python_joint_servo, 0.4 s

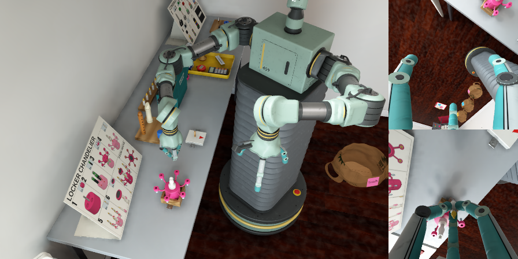R joints 83 23 -93 74 -125 100 78, 588 -136 152, 0 0 -100, -53 85 0, 8, tips 0 -12 146, 11 6 147, -10 6 147. L joints 116 37 -103 79 -112 120 -91, 556 259 402, 0 0 -100, 0 -100 0, 142, tips 0 82 147, 71 -41 147, -71 -41 147. Torso joints 423. Base. Camera 1138 567 1236, -48 -50 -72, -70 71 -2
right.servo_j([1.457, 0.400, -1.619, 1.284, -2.190, 1.750, 1.363])
right.gripper.move(0.008)
right.move_thumb(0.000, -0.012, 0.146)
right.move_index(0.011, 0.006, 0.147)
right.move_middle(-0.010, 0.006, 0.147)
left.servo_j([2.022, 0.649, -1.794, 1.370, -1.949, 2.092, -1.581])
left.gripper.move(0.142)
left.move_thumb(0.000, 0.082, 0.147)
left.move_index(0.071, -0.041, 0.147)
left.move_middle(-0.071, -0.041, 0.147)
torso.move(0.423)
base.move(0.000, 0.000, 0.000)

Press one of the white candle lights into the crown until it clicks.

right.servo_j([1.440, 0.259, -1.620, 1.088, -2.183, 1.725, 1.321])
right.gripper.move(0.000)
right.move_thumb(0.000, -0.005, 0.143)
right.move_index(0.002, 0.001, 0.142)
right.move_middle(-0.001, 0.001, 0.142)
left.servo_j([2.022, 0.650, -1.793, 1.372, -1.948, 2.092, -1.580])
